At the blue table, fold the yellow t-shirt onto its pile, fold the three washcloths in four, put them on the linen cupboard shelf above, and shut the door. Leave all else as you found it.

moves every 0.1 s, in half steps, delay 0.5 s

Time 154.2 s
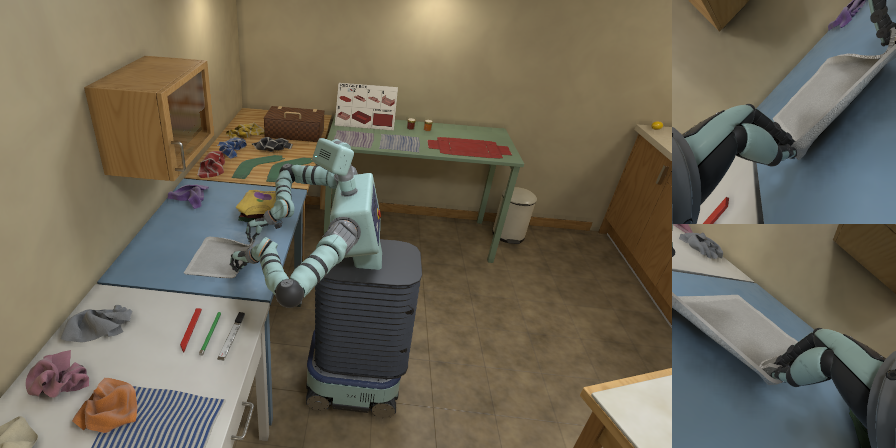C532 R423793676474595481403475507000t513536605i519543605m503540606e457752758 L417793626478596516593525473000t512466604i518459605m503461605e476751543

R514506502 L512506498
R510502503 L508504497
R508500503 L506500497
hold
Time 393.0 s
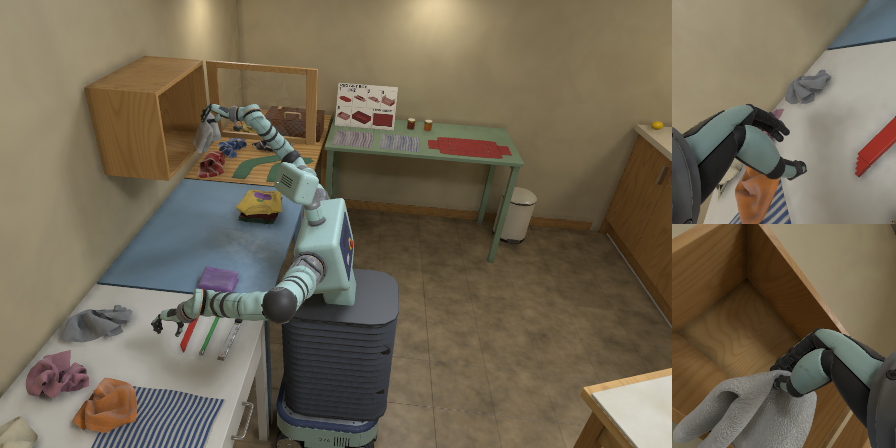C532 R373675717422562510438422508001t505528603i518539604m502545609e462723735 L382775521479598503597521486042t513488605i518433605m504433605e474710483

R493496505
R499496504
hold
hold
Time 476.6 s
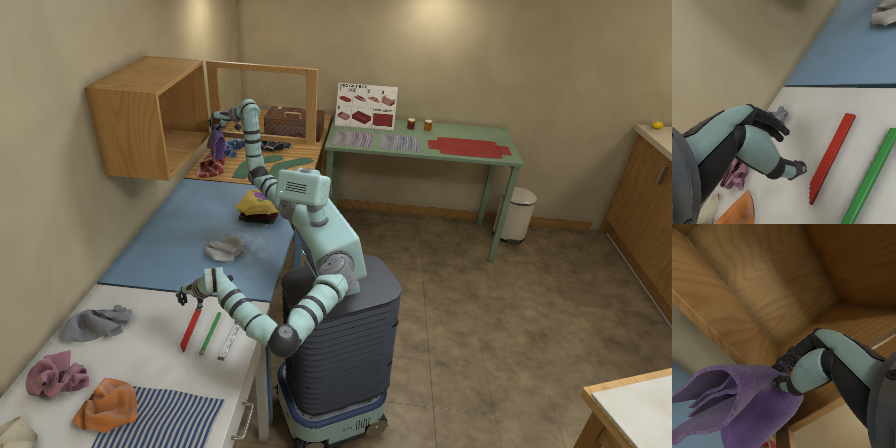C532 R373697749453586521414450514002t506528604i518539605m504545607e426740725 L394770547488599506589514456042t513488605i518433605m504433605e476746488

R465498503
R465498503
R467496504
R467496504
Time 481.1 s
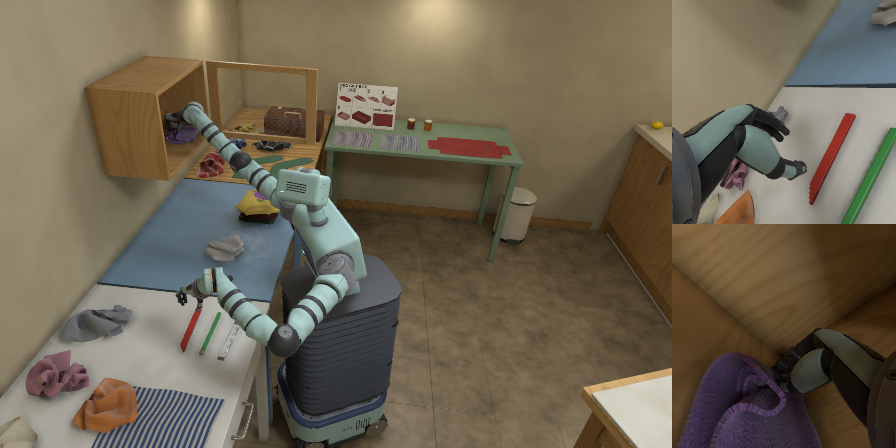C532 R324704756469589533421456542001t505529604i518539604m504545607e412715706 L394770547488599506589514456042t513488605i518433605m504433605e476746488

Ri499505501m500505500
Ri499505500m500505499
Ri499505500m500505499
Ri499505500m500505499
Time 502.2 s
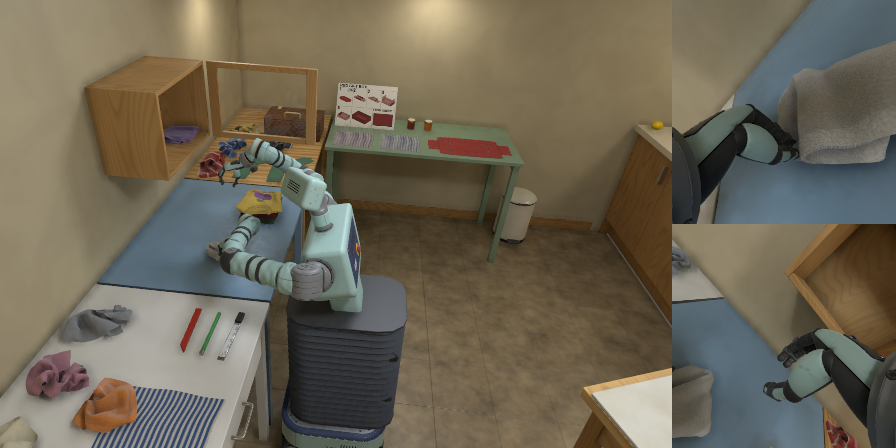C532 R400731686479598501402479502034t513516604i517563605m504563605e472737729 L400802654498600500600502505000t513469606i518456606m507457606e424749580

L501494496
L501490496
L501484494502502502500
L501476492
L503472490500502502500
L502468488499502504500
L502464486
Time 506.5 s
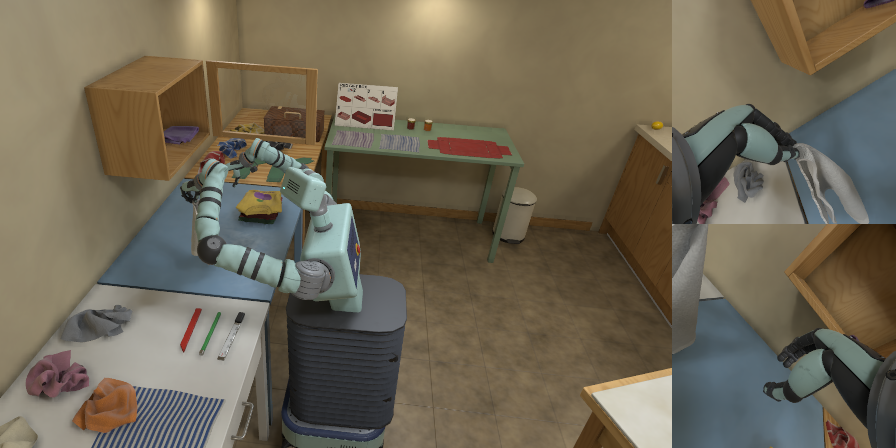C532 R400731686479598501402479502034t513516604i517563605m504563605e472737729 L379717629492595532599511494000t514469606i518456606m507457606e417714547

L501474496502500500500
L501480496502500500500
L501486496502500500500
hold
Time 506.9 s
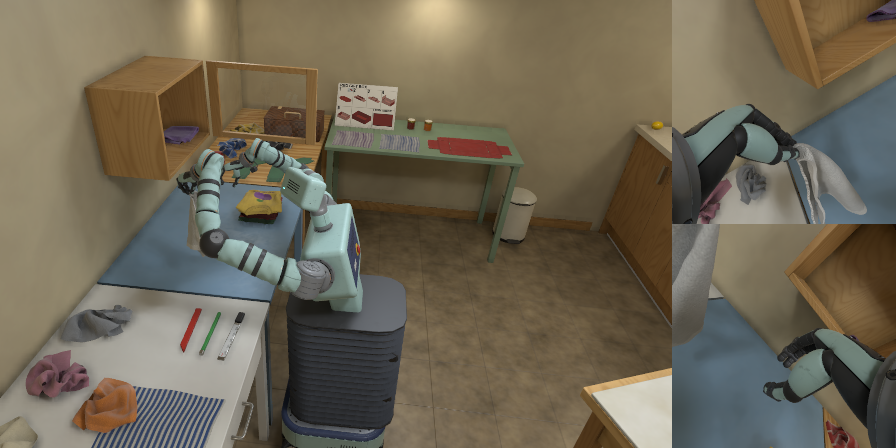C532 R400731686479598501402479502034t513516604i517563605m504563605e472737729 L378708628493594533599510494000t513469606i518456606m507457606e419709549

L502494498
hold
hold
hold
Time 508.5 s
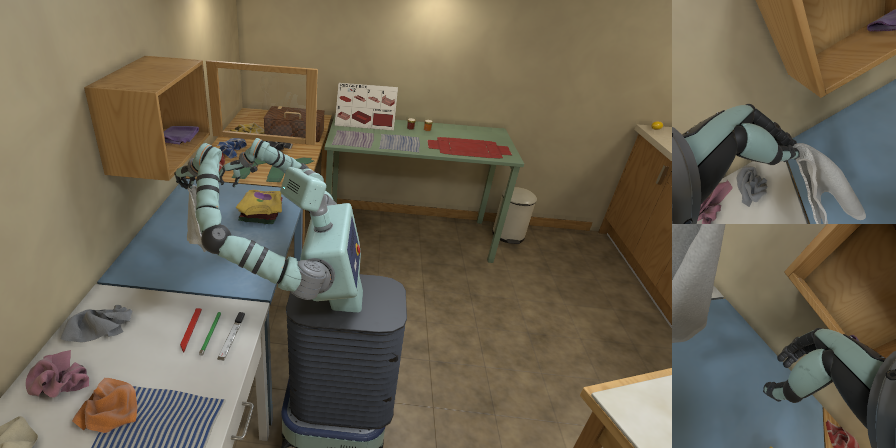C532 R400731686479598501402479502034t513516604i517563605m504563605e472737729 L377703628494594535599509494000t514469606i518456606m507457606e420706551

hold
hold
hold
hold
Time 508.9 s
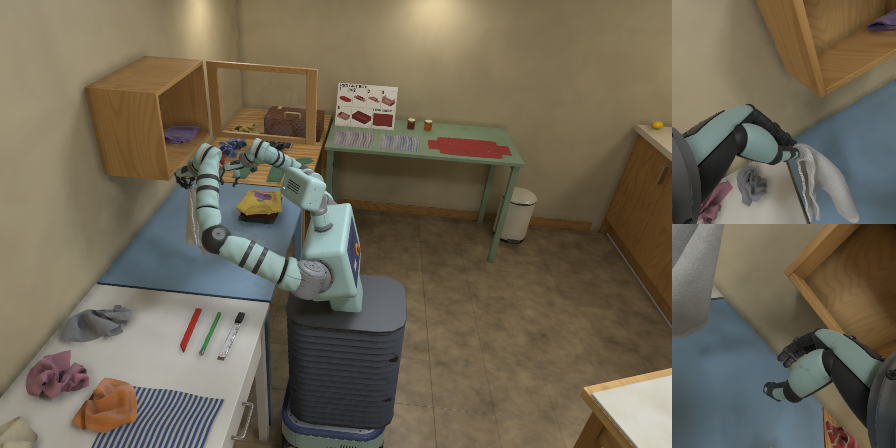C532 R400731686479598501402479502034t513516604i517563605m504563605e472737729 L377703628494594535599509494000t514469606i518456606m507457606e420706550

hold
hold
hold
hold
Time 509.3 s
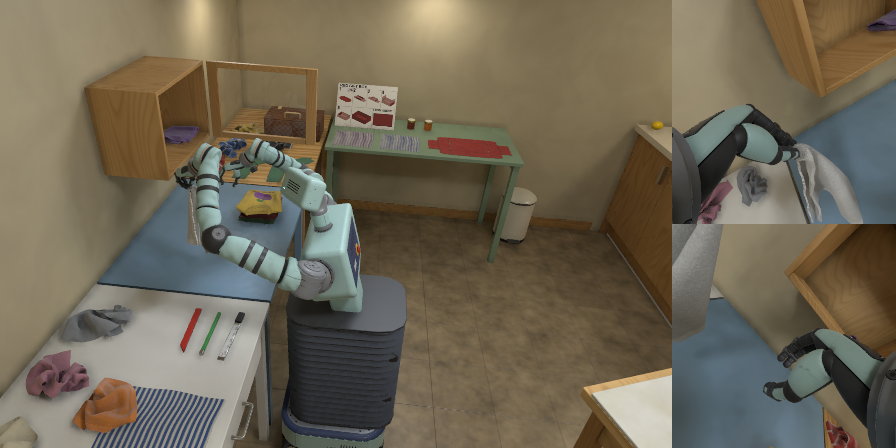C532 R400731686479598501402479502034t513516604i517563605m504563605e472737729 L377703628494594535599509494000t514469606i518456606m507457606e420706550

hold
hold
hold
hold
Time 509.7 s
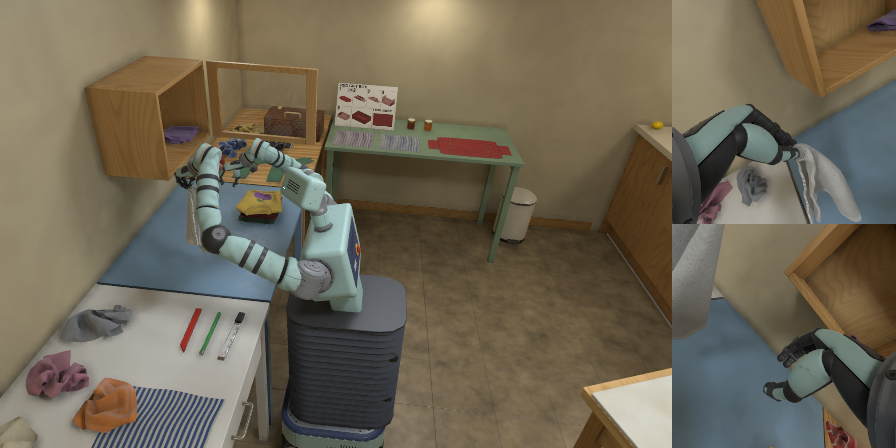C532 R400731686479598501402479502034t513516604i517563605m504563605e472737729 L377703628494594535599509494000t514469606i518456606m507457606e420706550

hold
hold
hold
hold
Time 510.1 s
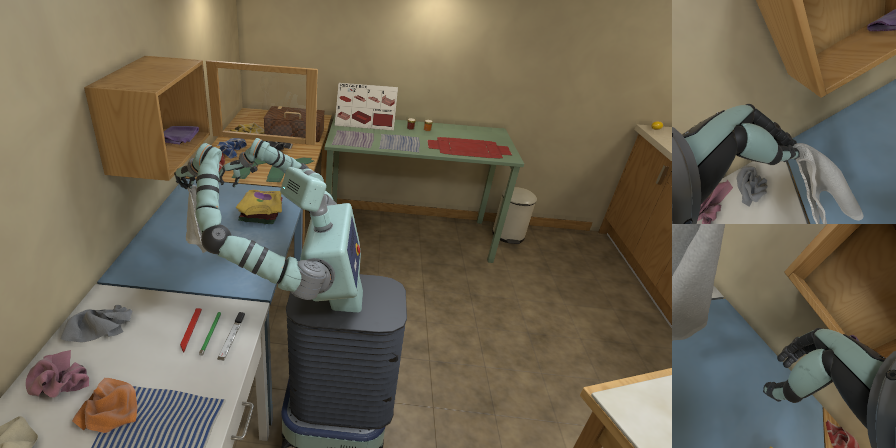C532 R400731686479598501402479502034t513516604i517563605m504563605e472737729 L377703628494594535599509494000t514469606i518456606m507457606e420706550

hold
hold
hold
hold
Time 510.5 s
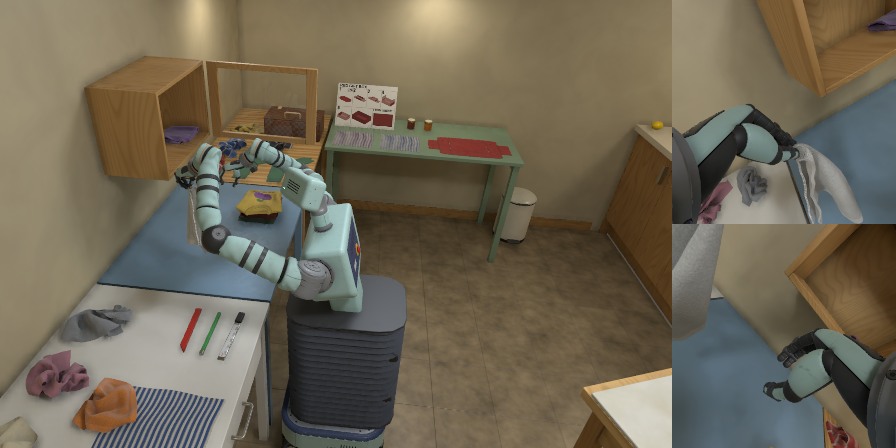C532 R400731686479598501402479502034t513516604i517563605m504563605e472737729 L377703628494594535599509494000t514469606i518456606m507457606e420706550

hold
hold
hold
hold
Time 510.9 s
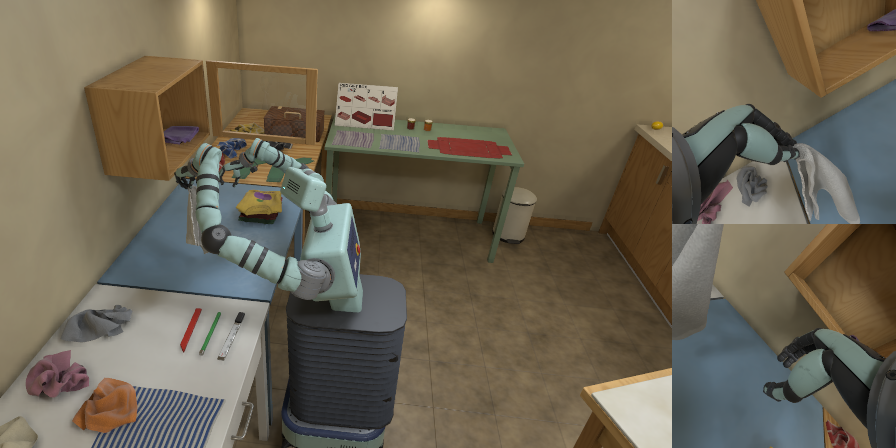C532 R400731686479598501402479502034t513516604i517563605m504563605e472737729 L377703628494594535599509494000t514469606i518456606m507457606e420706550

hold
hold
hold
hold
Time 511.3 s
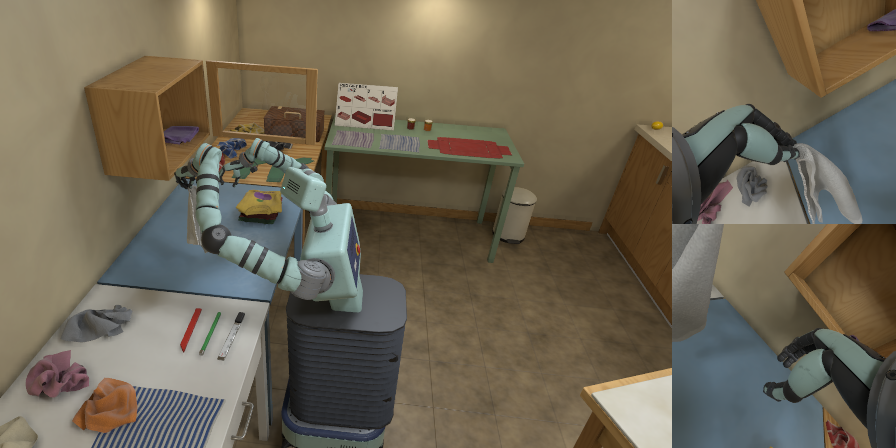C532 R400731686479598501402479502034t513516604i517563605m504563605e472737729 L377703628494594535599509494000t514469606i518456606m507457606e420706550

hold
hold
L503498496
L499498492 B499500498
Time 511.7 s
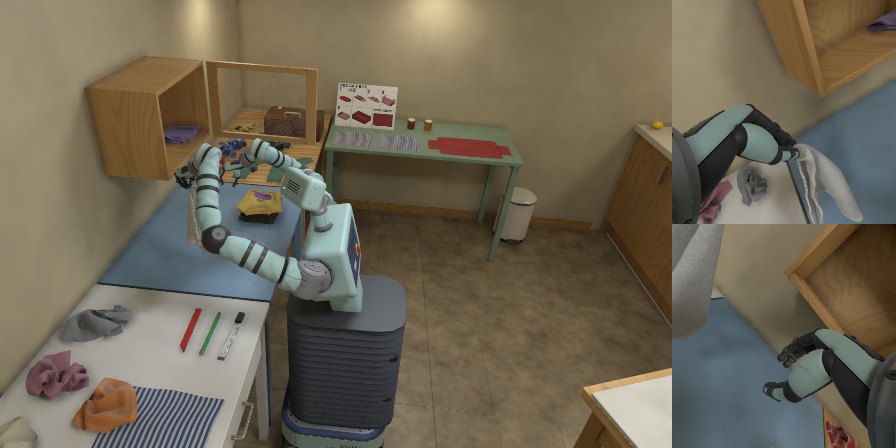C532 R400731686479598501402479502034t513516604i517563605m504563605e472737729 L377703628494594535599509494000t514469606i518456606m507457606e420706550

L496496487500498498500 B497501495
L492496485500496498500 B495501492
L489496478500496500500 B494501489
L485496476500496502500 B492502487
L479498473500494502500 B490502485
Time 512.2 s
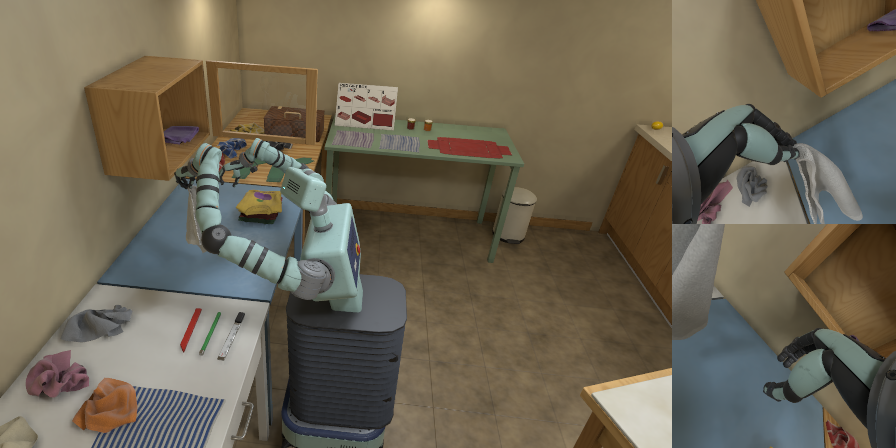C532 R400731686479598501402479502034t513516604i517563605m504563605e472737729 L377703628494594535599509494000t514469606i518456606m507457606e420706550

L476498467502492500500 B489502482
L474496464502492500500 B489502480
L470496464500492500500 B488503479
L469496462500490500500 B487503479
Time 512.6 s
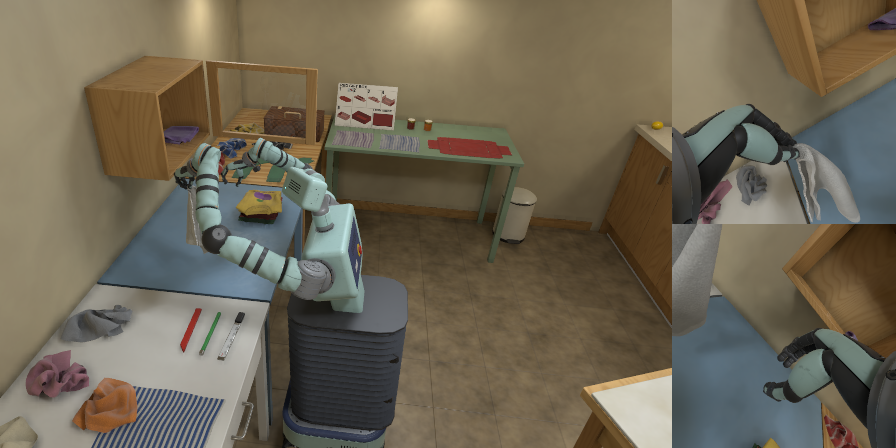C532 R404730688479598501402479504034t513516604i517563605m504563605e477737730 L377703627495594535599508494000t514469606i518456606m507457606e420706551

L469496460500490500500 B487503478
L469496460500492500500 B487503478
L469498462500492502500 B487503478
L471498462500492502500 B487503478
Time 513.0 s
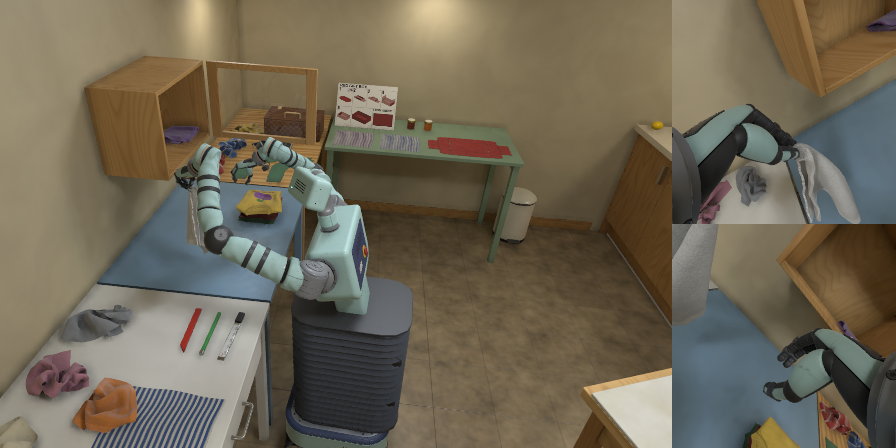C532 R414730693479598502403479510034t513516604i517563605m504563605e488737731 L377703628494593535599509493000t514469606i518456606m507457606e422707552

L472498464500492500500 B488502479
L474496466500492500500 B489502481
L478496471500492500500 B490502484
L479498473500494500500 B491502486
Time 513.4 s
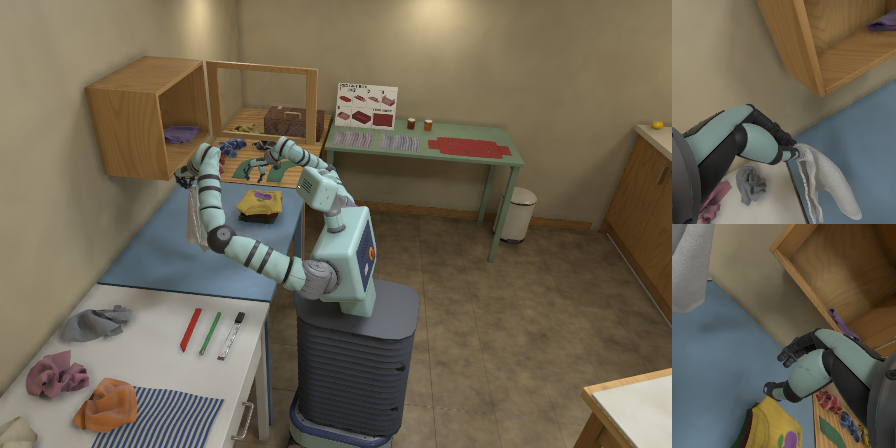C532 R426730698479598504404479516034t513516604i517563605m504563605e503737731 L377703628495593535599508493000t514469606i518456606m507457606e424708553

L483498478500496500500 B493502488
L488498482500496500500 B494501490
L492498487 B496501493
L497496492
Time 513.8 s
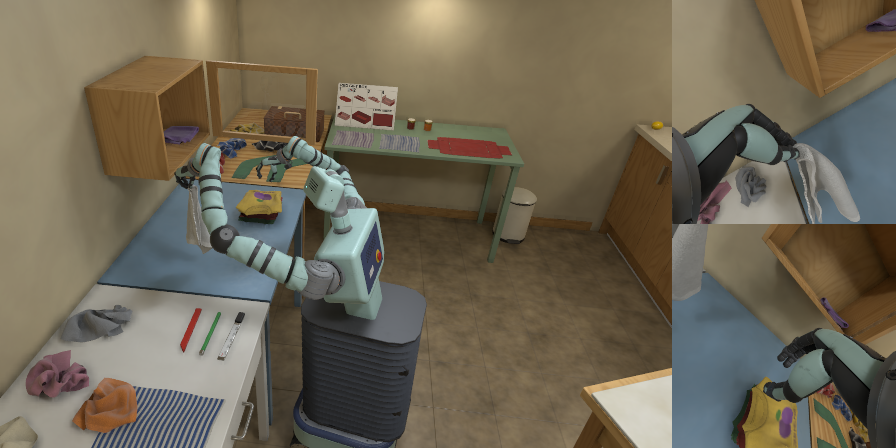C532 R438730702480598505405479522034t513516604i517563605m504563605e517737730 L377703628494594535599509493000t514469606i518456606m507457606e425708555

hold
hold
hold
hold
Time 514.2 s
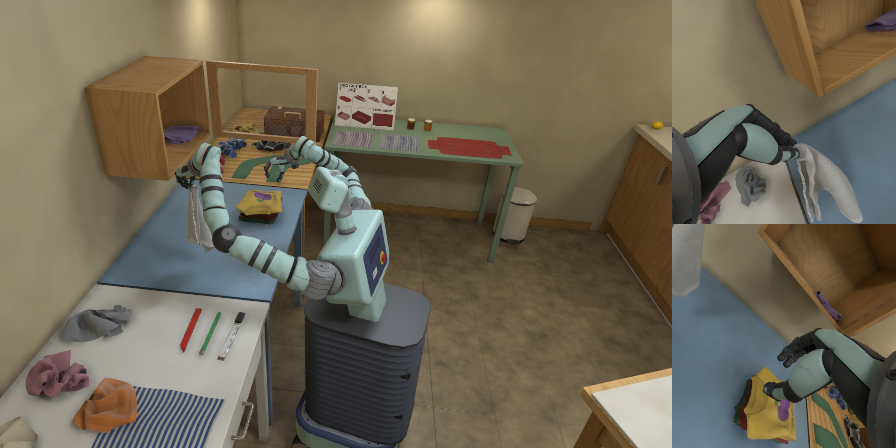C532 R445730704480598506406479526034t513516604i517563605m504563605e525737729 L377703628495594535599508493000t514469606i518456606m507457606e427709555

L504496497
hold
hold
hold
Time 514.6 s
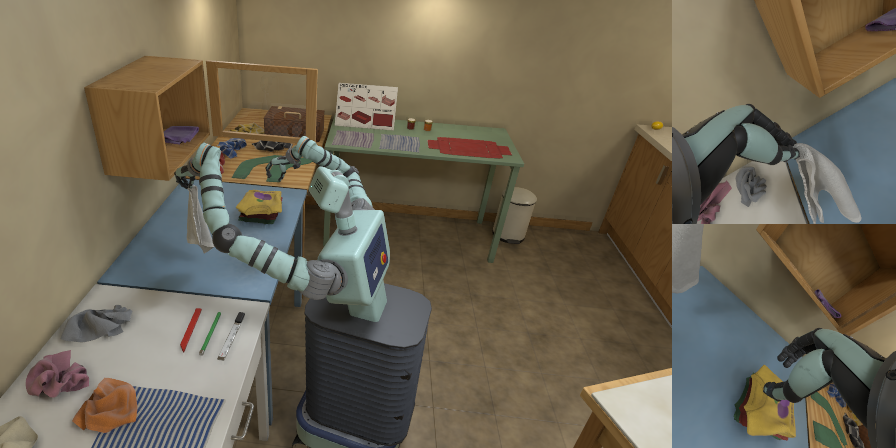C532 R445731705480598506406479526034t513516604i517563605m504563605e526737729 L377703628495594535599508493000t514469606i518456606m507457606e427709555

hold
hold
hold
hold
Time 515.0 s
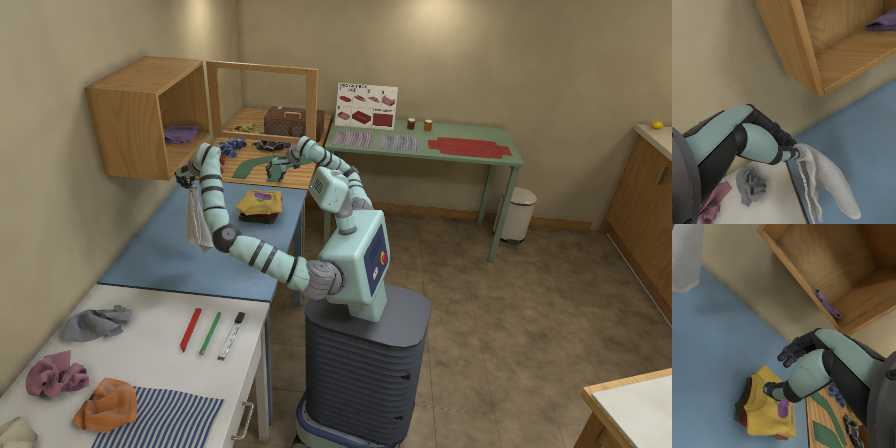C532 R446730705480598506406479526034t513516604i517563605m504563605e526737729 L377703628495594535599508493000t514469606i518456606m507457606e427709555

hold
hold
hold
R499498496t500503500i500498500m500496499
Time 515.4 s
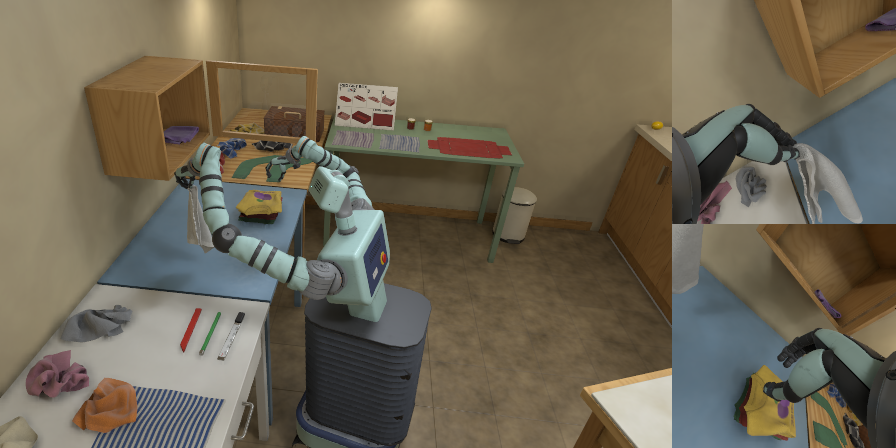C532 R446731705480598506406479526034t513516604i517563605m504563605e526737729 L377703628495594535599508493000t514469606i518456606m507457606e427709555

R497498492t500505500i500496500m500495499 L503496496500498500500
R491500489498502502500m500496500
R486504484494504501500t500499500i500501500m500501500 L503496496500496500500
R479506479494504503500t500506499i500497500m500499500 L503496496500494502500
R475506476494504503500t500501500i500499500 L503496496500492502500
R469510472491504505500t500505499i500497500 L503496496500490500500
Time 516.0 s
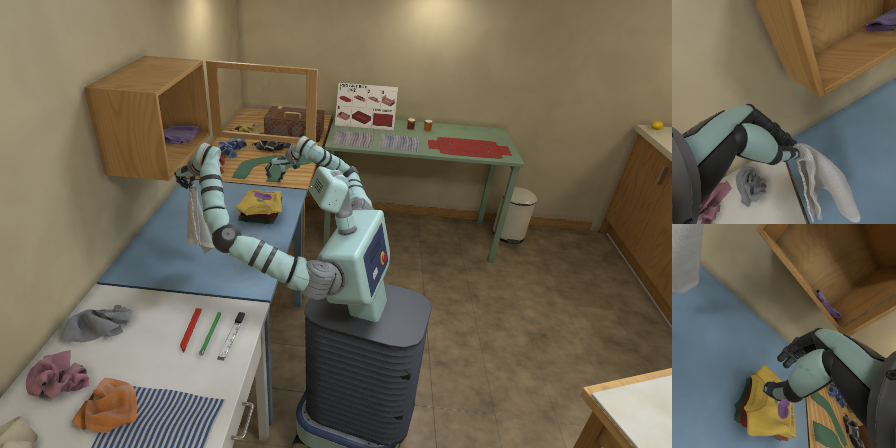C532 R445731704480598506406479526031t513517604i517562605m504561605e526737729 L377703628495594535599508493000t514469606i518456606m507457606e427709555

R464512467489506505500t501514497i500491498m500495499 L503494496502490500500
R463512463487508504500t500501500i500499500m499500500 L503494496502490502500
R461512461487508506500t499495502i500502501e448522483 L503496494500488502500
R461514459487506506500t499491502m500502501 L503496494500488502500
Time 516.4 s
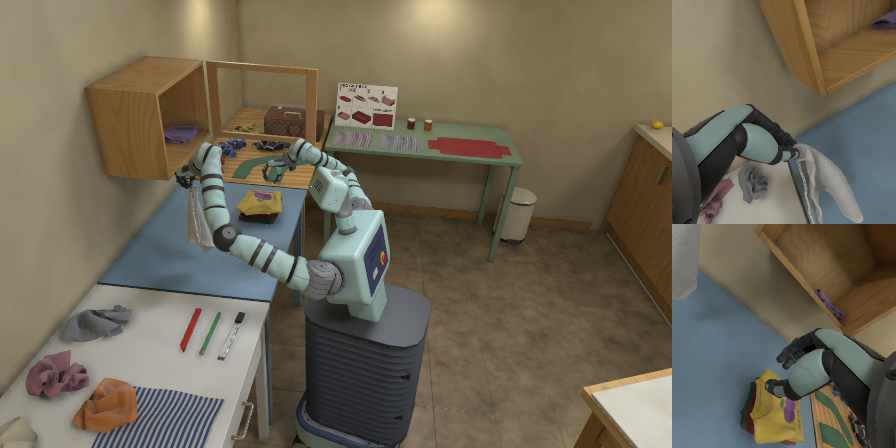C532 R441732701479598502407479530024t513522604i517559605m504559605e522738728 L377703628493594534600509497000t513469606i518456606m507457606e427708556

R463514461487506506500 L503496496500488502500
R465512461487508506500t500498500 L502494498500488502500
R467514459487508504500 L504494497500488500500
R469514460487508504500 L504496497500488500500
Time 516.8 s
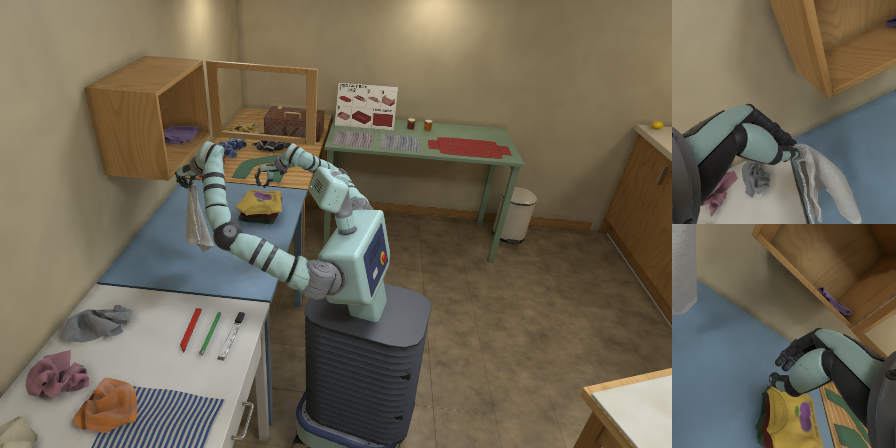C532 R433736694476597495409479536015t513528603i517554604m503556604e514739726 L377703628489594534599510505000t513469606i518457606m507457606e428707556

R469512460487508506500 L503496496500488502500
R471512458487506506500 L503496496500488502500
R473512458487506506500e463524475 L503496496500488502500
R475510458487508506500e465524473 L502494498500488502500
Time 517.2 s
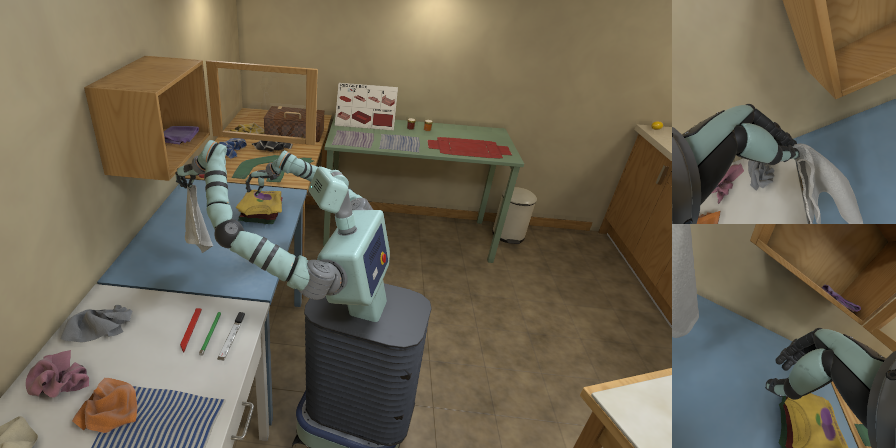C532 R424739685471595487412479544024t512521605i517557605m504558605e505743723 L377702628485593532598511514000t513469606i518457606m507457606e428706558

R477512459487508504500e469520476 L503494496500488502500
R479512459489508505500e471518476 L504496497500488502500
R479512457489508507500 L504498497500488500500
R481510457487506506500 L503494496500488500500
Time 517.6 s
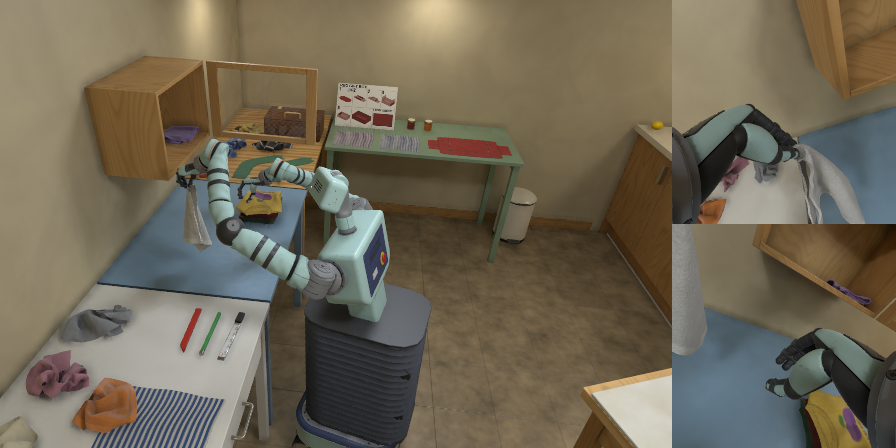C532 R416743676467592479416481550024t512521604i517557605m504558605e497746719 L377702628482593530597511523000t513469606i518457606m507457606e429705560

R485512458487506504500 L502494498500488502500
R487510458487508506500 L504496499500488502500
R490510456487508506500 L504496499500488502500
R492510457487508504500 L503496496500488502500
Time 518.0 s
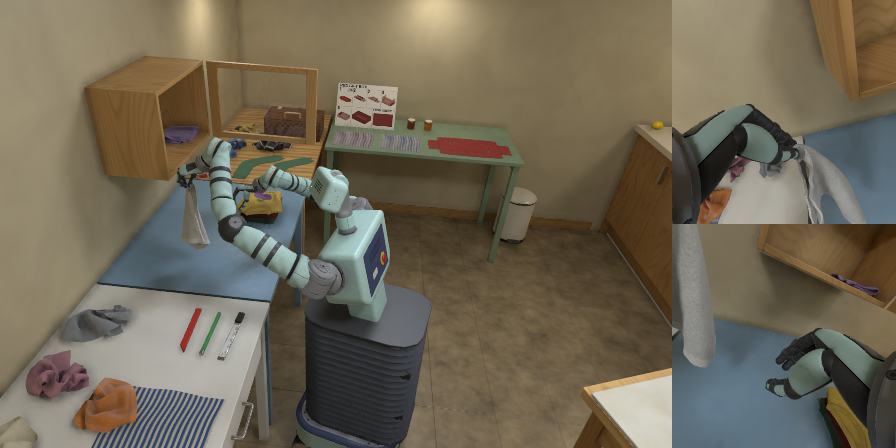C532 R411746667462589473420483557024t512521604i517557605m504558605e490750713 L377702627478593528594513532000t513469606i518457606m507456606e431703562

R494510457487508504500 L504496497500488502500
R496510455485508506500 L504496497500488500500
R498510455485508508500 L502496498500488500500
R498510455483508506500 L502496498500488502500
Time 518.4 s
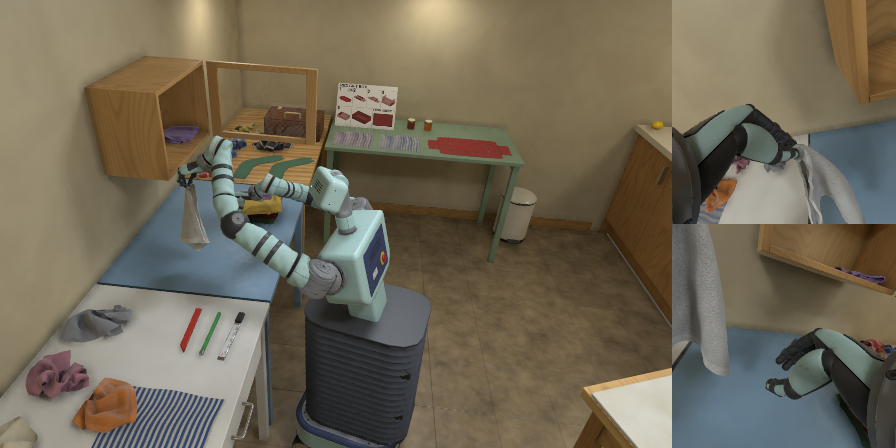C532 R407749658457584467424486563024t512521604i517557605m504558605e485753708 L376701627475593526591513540000t513469606i518457606m507456606e432702564

R498510457483510506500 L504496497500488502500
R497508459485510506500 L504496497500488502500
R497508461487508506500 L504496497500488502500
R499506466487506504500 L504496499500490502500
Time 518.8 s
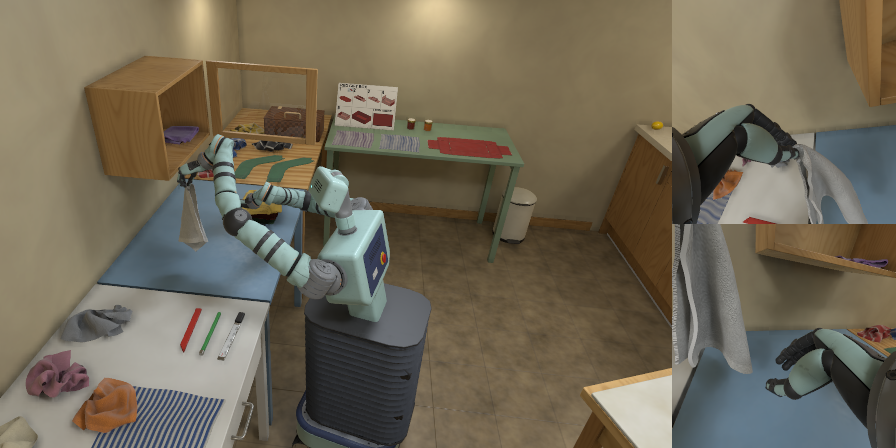C532 R405752648451578461428490569024t512521604i517557605m504558605e481757703 L376701627472593523586514548000t513469606i518457606m507456606e434701567

R500504470489506505500 L504496499500492500500
R499502476491506505500 L504496497500494500500
R500502482494504503500 L504496497500496502500
R502500486
